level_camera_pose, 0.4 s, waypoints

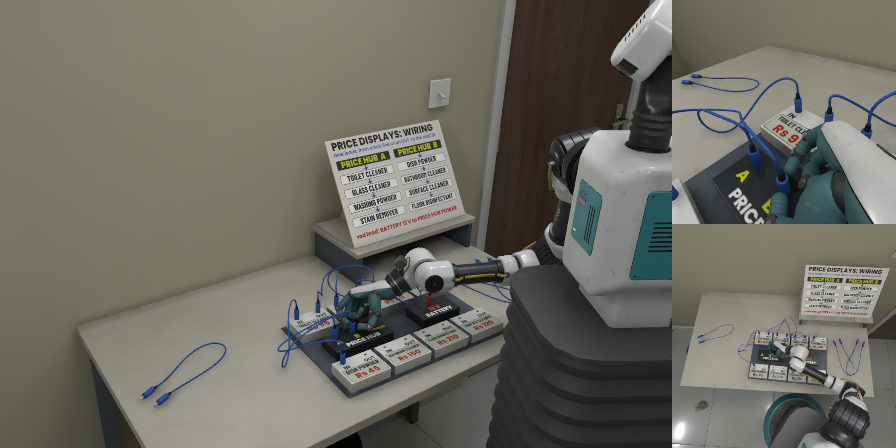R 53 860 1264, -34 75 -58, -88 -4 47, 10, tips 19 29 107, 17 65 108, 7 44 68, -10 42 59, -22 41 54. Base. Camera 899, 1 42 91, 100 -2 0
R513715566466575442412496547010t500500500i500500500m500500500r500500500l500500500 B500500500

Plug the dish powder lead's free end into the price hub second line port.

R516708571466575442412496547009t499500500i500499500m500499505r500499506l500498506
